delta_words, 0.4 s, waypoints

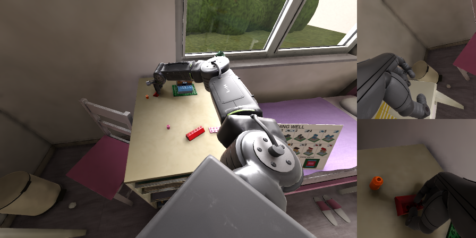R -137 461 656, 0 100 0, -44 0 90, 4, tips 15 26 91, 16 48 92, 5 37 63, -8 34 55, -18 33 50. L -584 307 -30, 1 100 0, 77 -1 -63, 22, tips 14 -16 90, 13 -63 92, 5 -37 63, -8 -34 55, -18 -33 50. Base. Head -45 48. Camera 1294, 0 74 67, 100 0 0

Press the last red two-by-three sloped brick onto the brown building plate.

R right 0 close 4t500503499i501494499m500500499l500500500 L open 1t501500500i500500500m500500499r500500500l499500499 B500500500 E500500
